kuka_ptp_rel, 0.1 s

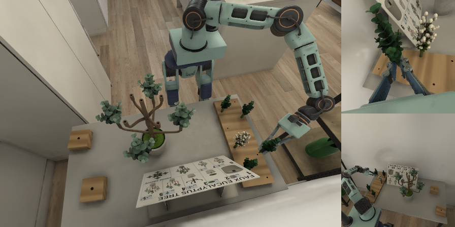R joints -59 81 -44 63 -6 61 112, 614 181 125, 32 -72 -61, -91 -41 0, 12. Torso joints 410. Base. Camera 756 -263 843, -51 8 -86, 21 98 -3

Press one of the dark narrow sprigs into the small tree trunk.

PTP_REL {A1 0.52, A2 -2.07, A3 -0.76, A4 1.63, A5 -0.09, A6 0.60, A7 -0.57}
GRIP(0.0)
